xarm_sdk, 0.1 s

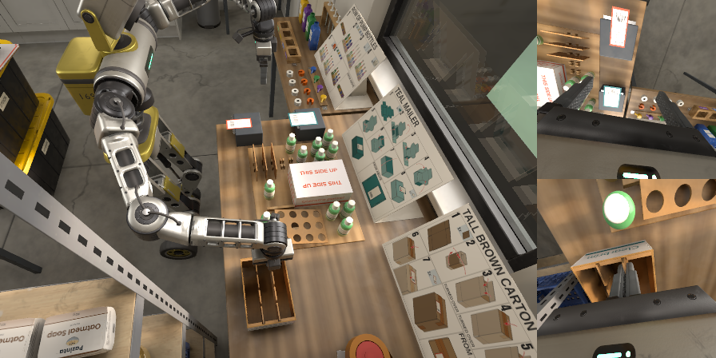R 445 -525 77, 0 1 -100, 100 8 0, 2. L 455 97 294, 0 0 -100, 0 100 0, 110. Base. Camera 388 -794 948, 7 54 -84, 100 -7 4
right.set_servo_cartesian([444.9, -524.8, 77.0, -180.0, -0.5, 94.5])
right.set_gripper_position(14)
left.set_servo_cartesian([455.3, 96.7, 293.8, -180.0, 0.0, -179.9])
left.set_gripper_position(850)
base.move(0.0, 0.0, 0.0)

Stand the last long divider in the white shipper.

right.set_servo_cartesian([444.9, -524.8, 64.0, -180.0, -0.4, 94.5])
right.set_gripper_position(0)
